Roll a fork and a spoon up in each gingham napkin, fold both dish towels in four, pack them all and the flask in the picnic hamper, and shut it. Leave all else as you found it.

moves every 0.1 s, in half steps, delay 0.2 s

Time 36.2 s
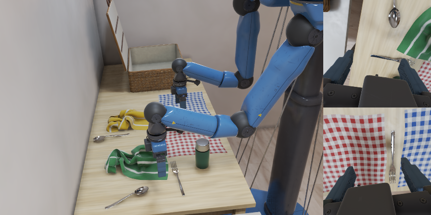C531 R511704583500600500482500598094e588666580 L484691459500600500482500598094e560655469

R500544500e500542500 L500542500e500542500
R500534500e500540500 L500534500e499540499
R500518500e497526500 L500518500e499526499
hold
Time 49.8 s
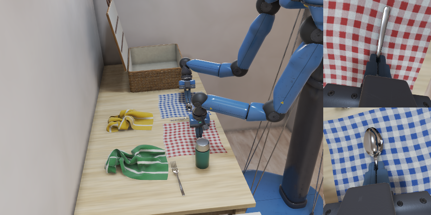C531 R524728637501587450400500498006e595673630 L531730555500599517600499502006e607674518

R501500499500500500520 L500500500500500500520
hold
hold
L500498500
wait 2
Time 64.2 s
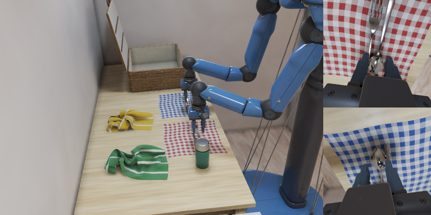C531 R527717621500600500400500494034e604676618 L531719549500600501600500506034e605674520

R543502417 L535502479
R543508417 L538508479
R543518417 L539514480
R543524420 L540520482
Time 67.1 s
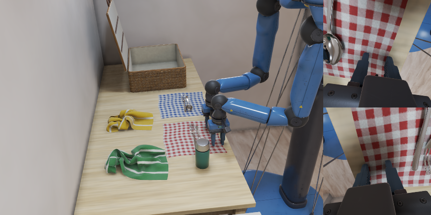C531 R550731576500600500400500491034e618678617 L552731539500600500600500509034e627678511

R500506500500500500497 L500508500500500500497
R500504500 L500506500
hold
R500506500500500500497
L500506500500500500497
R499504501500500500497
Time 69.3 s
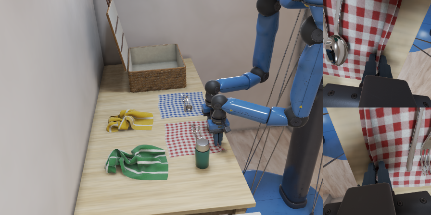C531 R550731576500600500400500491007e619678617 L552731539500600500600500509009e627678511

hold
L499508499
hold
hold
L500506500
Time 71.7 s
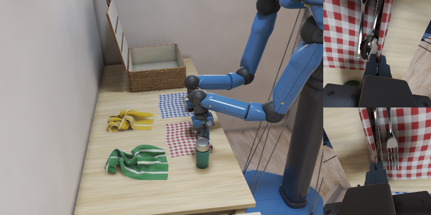C531 R533721575518598502402518492002e597674607 L538722537518598501598482509007e605674517

R482510498500500494507 L485510498500500494500
R487508498 L489508500499500496500
R494504500500500497500 L494504500500500497500
R499502501
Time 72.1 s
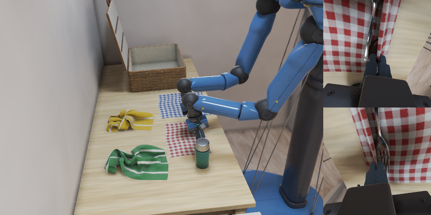C531 R529724574523597502403524492002e589671604 L533724537524597501597476508007e598671518

hold
hold
hold
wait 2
R500500500500500500522 L500500500500500500517
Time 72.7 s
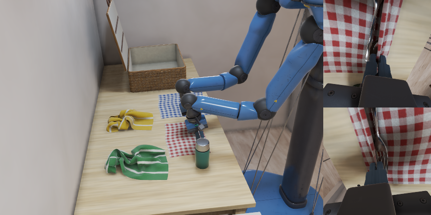C531 R528724574524597502403525492002e587671604 L533724537525597502597475508007e596671518

hold
hold
hold
hold
hold
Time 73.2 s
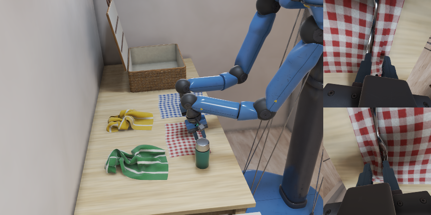C531 R528724574524597502403525492024e587671604 L533725537525597502597475508024e596671518

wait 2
R500498500
R497494500 L497496500501500501500
R493492498 L492494500
hold
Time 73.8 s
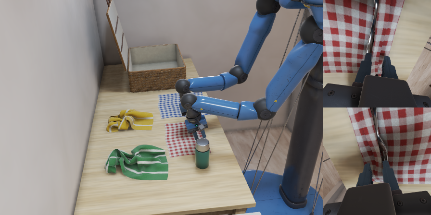C531 R528724574524597502403525492024e587671604 L533724537524597502597476508024e596671518

L497498500
hold
hold
hold
hold
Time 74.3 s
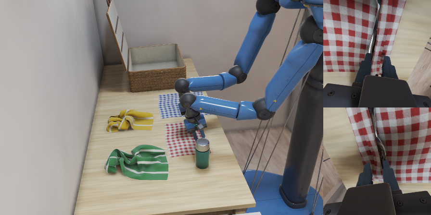C531 R527723574524597502403525492024e586670603 L532724537524597502597476508024e595671518

hold
R501498501
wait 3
R503502500498500513500 L503500500500500511500
R504504499497500527500 L506502500498500524500
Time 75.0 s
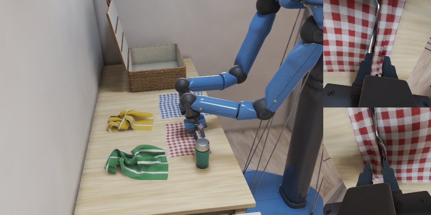C531 R527723574524597502403524492024e587670604 L532724537524597502597476508024e595671518

R507502499497500530500 L508502500496500528500
R507502499497500530500 L507502502497500530500
R506504500497500530500 L504504502499500528500
R503508500497500527500 L501504499497500527500
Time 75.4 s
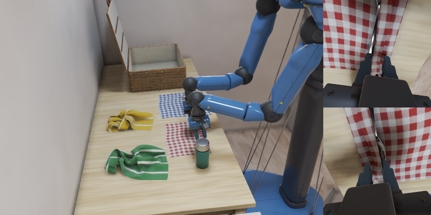C531 R528724574507600501401507492024e595674606 L532724537507600500599493508024e604674517

R500510500497500527500 L500506500496500528500
R500510500497500527500 L500508500497500527500
R503506500498500518500 L501506499499500517500
hold
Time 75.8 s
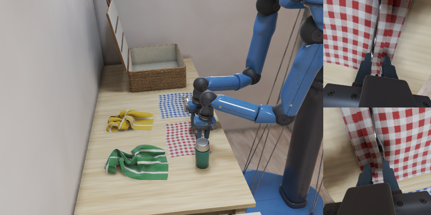C531 R529726574486599499401485492024e606676611 L533725537486599498599514508024e616676515

hold
L499500501
hold
hold
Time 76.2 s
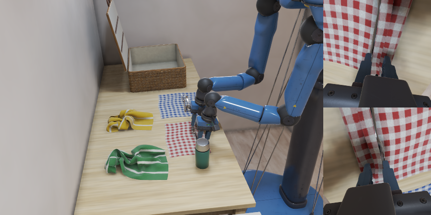C531 R529726574480598498402480492024e611677613 L533726537481598498598519508024e620677514

R494498500 L496498498
R487498498 L489498500
R480498499501500499500 L482500498
R475498499 L476502498
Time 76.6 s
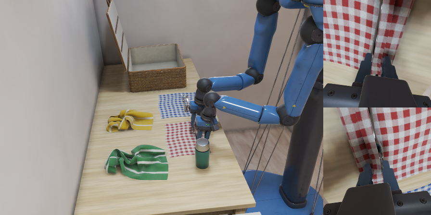C531 R528726574480598498402480492024e610677612 L532726537481598498598519508024e619677514

R472498499 L473502497
R475500499499500499500 L473498497
R476500498 L476500498
R476498498500500497500 L476500498501500499500
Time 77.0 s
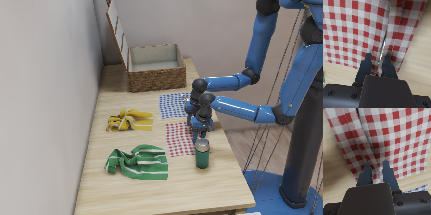C531 R522726574481598499402481492024e606676610 L527726536481598498598519508024e615676515

R476498498 L477500499
R479500498 L477500499
R485500498 L482500498
R490500498 L487500498
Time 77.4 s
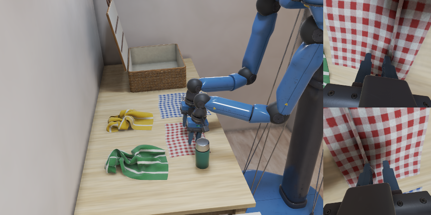C531 R517726573483598498402483492024e600675608 L522726536482598499598518508024e610675516

R494500500 L494500500
L500498500499500499500
L500498500
hold
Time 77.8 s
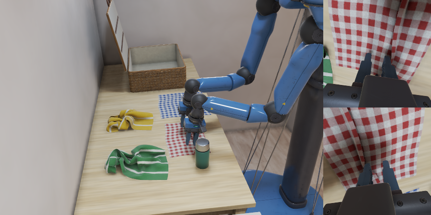C531 R515726573483598498402483492024e598674607 L519726536482598499598518508024e607675516

hold
hold
R487498498502500496510 L485498498500500497510
R472496496500500492500 L468498497502500493500
R454496494500500489500 L449498495503500489500
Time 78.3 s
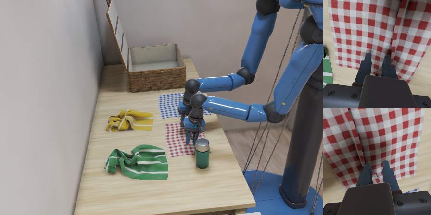C531 R515726573483598498402483492024e598674607 L519726536483598498598517508024e606674516

R442500496501500486500 L438500495501500486500
R438504495502500485500 L432502494501498486500
R441506495502500485500 L435504495501500486500
R453504497500500489500 L449504495500500489500
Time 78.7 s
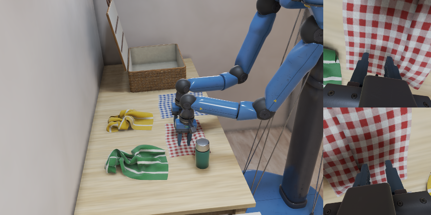C531 R506726572491600499401491491034e585669603 L509726535491600499599509509034e593669518

R470502497500500494500 L468502497502500493500
R487500498 L486500499
R497498500500500500500 L497496500500500500500
hold
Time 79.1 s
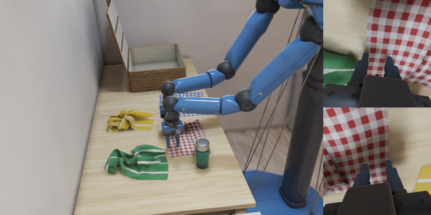C531 R495727571500600500400500491034e570660599 L497728534500600500600500509034e576659520

R500498500
hold
hold
R500500500 L500500500
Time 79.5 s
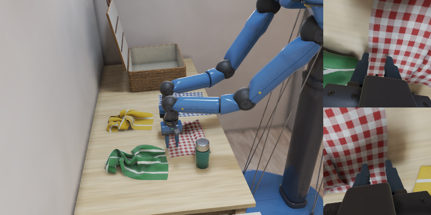C531 R495727571500600500400500491034e569660599 L497727534500600500600500509034e575659520

R500500500
hold
hold
R500506500 L500506500
R500514500 L503514500
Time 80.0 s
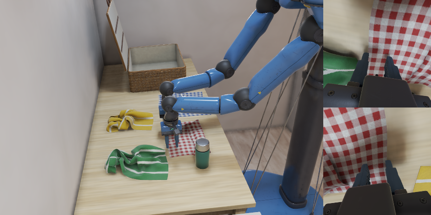C531 R495727571500600500400500491034e569660599 L497727534500600500600500509034e575659520

R500516500 L503518500
R501514501 L503516500
R501508501 L501508501
hold
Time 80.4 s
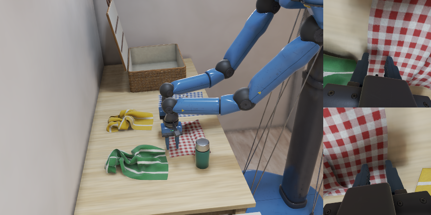C531 R495730571500600500400500491034e569659599 L497730534500600500600500509034e575659520

hold
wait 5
L501500499
R501502499 L501504499
R501504499 L500506500
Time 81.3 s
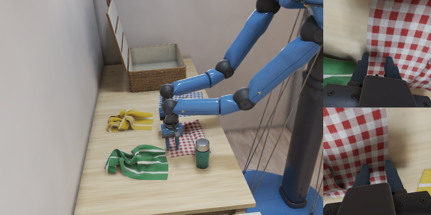C531 R495731571500600500400500491034e569659599 L497731534500600500600500509034e575659520

R500506500 L500506500
L500508500
R500506500500500500500
hold
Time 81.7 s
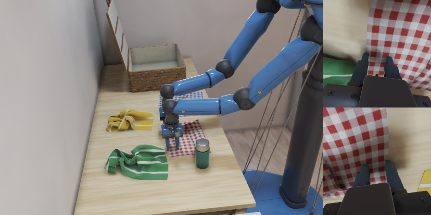C531 R495731571500600500400500491034e569659598 L497731534500600500600500509034e575658520

hold
R500506500500500500497 L500508500500500500497
L500506500
hold
R500508500
L500506500500500500497
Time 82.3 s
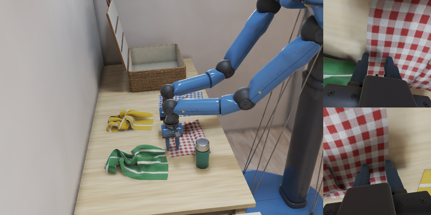C531 R495731571500600500400500491034e569660599 L497731534500600500600500509032e575658520

R500506500500500500497
L500506500500500500497
R500506500500500500497
L500508500500500500497
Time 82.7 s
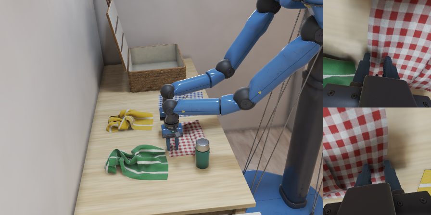C531 R495731571499600500400499491029e569660599 L497731534499600500600501509026e575658520

R500508500500500500497
L501506499501500499497
R499506501501500499497
L500506500499500499497
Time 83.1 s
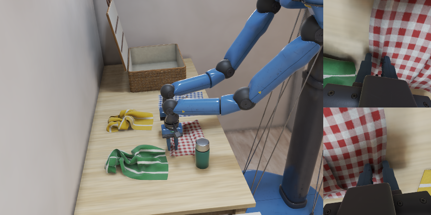C531 R495731571499600500400499491024e569660599 L497731534499600500600501509021e575658520

R500508500500500500497
R501508501 L501508499500500500497
R501506501500500500497
L501508499500500500497
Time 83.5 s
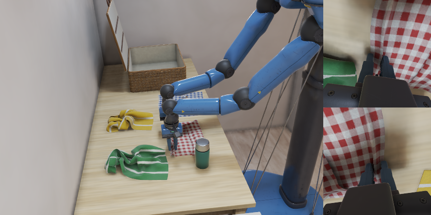C531 R495731571499600500400499491018e569659598 L497731534500600500600500509015e575658520

R500506500500500500497
L501508499500500497497
R501508501501500499497
L500508500500500500497
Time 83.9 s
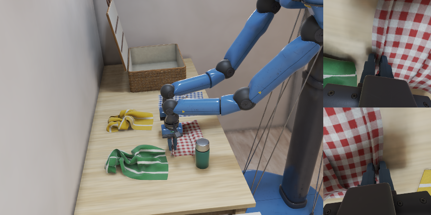C531 R495731571499600500400499491012e569660599 L497731534500600500600500509010e575658520

R501508501499500499497
R501506501 L503508500
hold
hold
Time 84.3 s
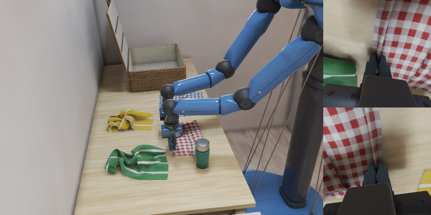C531 R495731571500600500400500491008e569660599 L497731534499600500600501509008e575658520

R500508500
hold
hold
R501496501501500501497 L506496500500500500497
R504482502 L508482500500500500504
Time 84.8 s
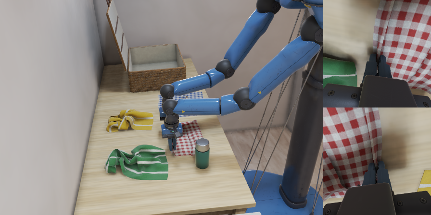C531 R495731571500600500400500491008e569659599 L497731534499600500600501509008e575658520

R510464502500500503500 L511464500500500503500
R515454502500500506500 L518456502498500504500
R522454504500500506500 L524454502498500504500
R528456504500500506500 L528456501500500506500
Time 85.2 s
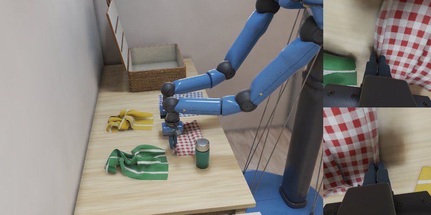C531 R496727571498600500400498491007e572662599 L499727534498600500600502509007e578661520

R532460503500500508500 L534460501498500507500
R535466503500500508500 L537464502498500507500
R541474503500500506500 L541472503500500506500
R545480505501500504500 L544480503500500506500
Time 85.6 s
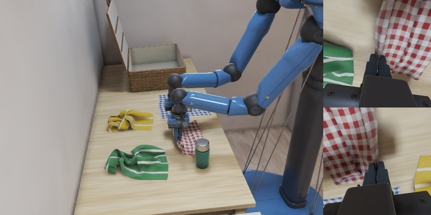C531 R502717572492600499401492491007e580667602 L505718534493600499599507509007e587666519

R548484505501500504500 L547486503
R551488505500500503500 L551488505500500503500
R551496505 L551494505
R551502505500500500500 L549502503
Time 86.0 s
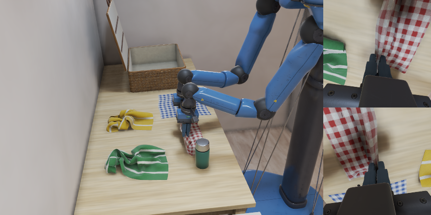C531 R511712573488599500401488491007e590672604 L514712535489599499599511509007e597671518

R549510503 L549510503
R548520505500500497500 L549518503499500496500
R546526506500500494500 L547526503500500494500
R545528505500500492500 L544530503502500493500
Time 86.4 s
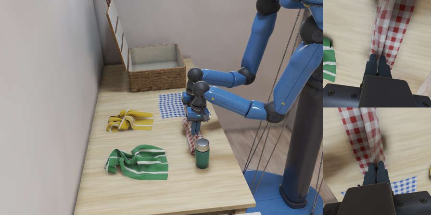C531 R522713574487599499401487492007e600675608 L526713536488599499599512509007e607675516

R541534503502500490500 L542534505500500492500
R538538503502500490500 L538536503500500489500
R530538503502500490500 L530538503502500490500
R520536504500500492500 L520536501500500492500
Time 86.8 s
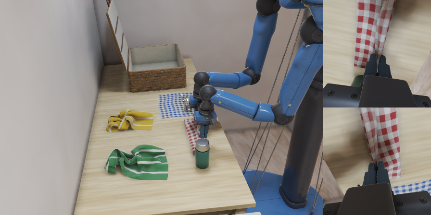C531 R532719575492600500401493491007e606676610 L536719537493600499599507509007e615676515

R513530502499500493500 L511532500499500493500
R507524502500500494500 L507524502500500494500
R503514500 L503512500
R500504500
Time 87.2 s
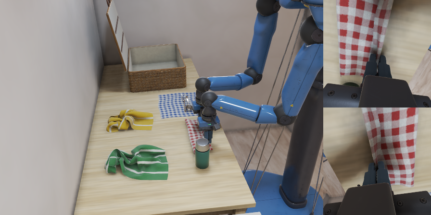C531 R537727575499600500400499491007e609677612 L540727537500600500600500509007e616677514

L501500499
hold
hold
hold
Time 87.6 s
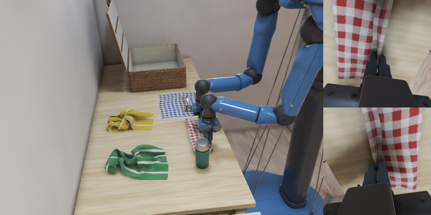C531 R538729575500600500400500491007e608677611 L541729537501600500600499509007e616677514

R500500500500500500513 L500500500500500500513
hold
hold
hold
hold
